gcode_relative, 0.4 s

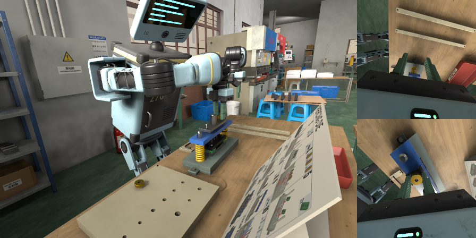R 414 26 159, 0 0 -100, 97 -25 0, 29. L 373 243 212, 1 0 -100, 100 7 1, 45. Base. Camera 784 -653 377, -64 71 -28, 75 66 -6

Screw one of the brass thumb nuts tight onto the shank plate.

T1 G91 G1 X0.3 Y0.3 Z0.0 A0.0 B0.0 C-18.0 S0.0
